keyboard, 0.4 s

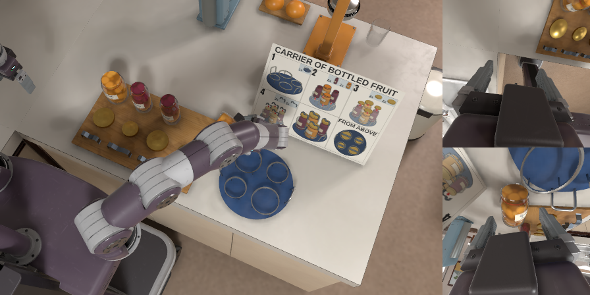R 64 1325 559, -38 84 39, -38 24 -89, 94. L -604 1147 651, 0 100 0, 91 0 -41, 94. Base. Camera 2330, 0 93 36, 100 0 0

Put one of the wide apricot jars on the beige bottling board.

R> f8 w6 e9 j4
